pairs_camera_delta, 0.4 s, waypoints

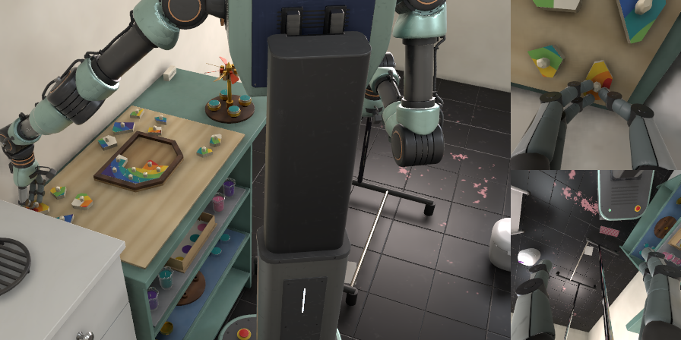R 315 -87 1675, -1 78 63, -99 6 -9, 126, tips 0 -75 146, 12 74 147, -12 74 147. L -621 86 1650, -8 74 67, -17 65 -74, 6, tips 0 13 146, 12 -12 147, -12 -9 147. Base. Camera 1955, 1 -78 -63

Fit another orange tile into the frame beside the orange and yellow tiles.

R: position x=+0 y=+0 z=+0 rotation rx=+0.0 ry=+0.0 rz=+0.0 | L: position x=+26 y=-37 z=-9 rotation rx=+0.3 ry=+1.8 rz=+1.2 grip=-6 thumb thumb_x=+0 thumb_y=-4 thumb_z=-2 index index_x=+0 index_y=+4 index_z=-2 middle middle_x=+0 middle_y=+2 middle_z=-1 | base forward=+0 left=+0 turn_left=+0.0
